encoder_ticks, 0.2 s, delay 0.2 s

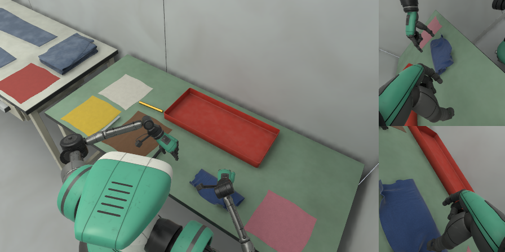R joints 26 47 -34 128 26 -70 26, 477 -146 86, 19 -7 -98, 90 41 14, 59, tips 15 -3 124, 15 97 126, 6 43 74, -10 40 66, -21 39 60. L joints 62 56 -60 102 99 -65 -61, 479 145 101, 16 -4 -99, 6 100 -3, 39, tips 15 -10 125, 15 -84 126, 6 -43 75, -10 -41 66, -22 -39 59. Torso joints 253. Base. Camera -202 -317 1274, 58 31 -76, 49 -87 3
2343,2581,1665,3500,2342,1247,2339,59,15,-3,124,15,97,126,6,43,74,-10,40,66,-21,39,60,2751,2684,1367,3214,3176,1308,1357,39,15,-10,125,15,-84,126,6,-43,75,-10,-41,66,-22,-39,59,253,0,0,2048

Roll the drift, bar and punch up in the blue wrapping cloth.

2385,2460,1638,3450,2235,1091,2486,58,15,-3,124,15,96,126,6,43,74,-10,40,65,-21,39,59,2772,2669,1375,3134,3218,1232,1326,39,15,-10,125,15,-84,126,6,-43,75,-10,-41,65,-22,-39,59,253,0,0,2048
